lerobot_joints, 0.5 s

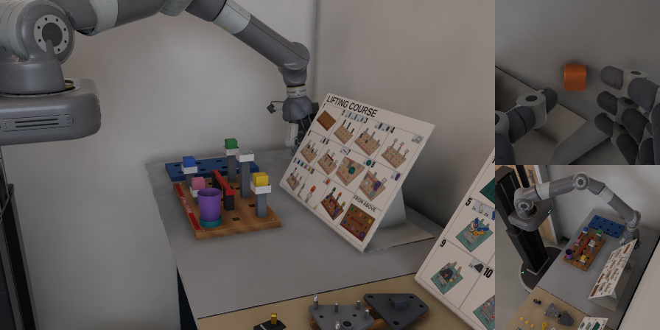R joints -39 72 -34 62 19 59 -50, 747 243 877, 12 -6 -99, 77 63 6, 44, tips 0 -35 176, 30 32 178, 0 33 178, -30 33 178. Torso joints 862. Base. Camera 165 -952 1282, 30 90 -32, 95 -32 -1
{"j1.pos": -38.8, "j2.pos": 71.5, "j3.pos": -34.4, "j4.pos": 62.1, "j5.pos": 19.5, "j6.pos": 58.8, "j7.pos": -49.7, "grip.pos": 29, "thumb_x.pos": 0.0, "thumb_y.pos": -34.5, "thumb_z.pos": 175.9, "index_x.pos": 30.3, "index_y.pos": 32.4, "index_z.pos": 178.1, "middle_x.pos": 0.0, "middle_y.pos": 32.6, "middle_z.pos": 178.5, "ring_x.pos": -30.3, "ring_y.pos": 32.7, "ring_z.pos": 177.9, "t1.pos": 861.8, "forward.pos": 0.0, "left.pos": 0.0, "turn_left.pos": 0.0}

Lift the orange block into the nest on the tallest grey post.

{"j1.pos": -38.0, "j2.pos": 74.1, "j3.pos": -33.1, "j4.pos": 60.8, "j5.pos": 20.2, "j6.pos": 56.6, "j7.pos": -49.8, "grip.pos": 29, "thumb_x.pos": 0.0, "thumb_y.pos": -34.6, "thumb_z.pos": 175.9, "index_x.pos": 30.3, "index_y.pos": 31.7, "index_z.pos": 178.2, "middle_x.pos": 0.0, "middle_y.pos": 32.7, "middle_z.pos": 178.4, "ring_x.pos": -30.3, "ring_y.pos": 32.3, "ring_z.pos": 178.6, "t1.pos": 861.8, "forward.pos": 0.1, "left.pos": 0.0, "turn_left.pos": 0.0}
